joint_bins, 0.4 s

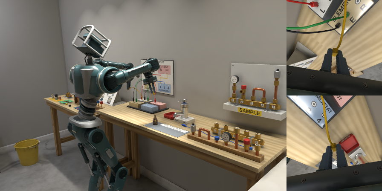R joints 107 24 -108 88 -85 92 1, 509 -145 193, 8 -28 -96, 86 -46 20, 12. L joints 103 32 -103 93 -92 94 -6, 510 187 188, 11 28 -95, -89 -39 -21, 12. Torso joints 431. Base. Camera -826 -1535 594, 64 73 -22, 74 -67 -4

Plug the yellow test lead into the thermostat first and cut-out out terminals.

129 138 140 126 121 102 157 0 131 127 140 138 128 102 181 0 127 128 128 128
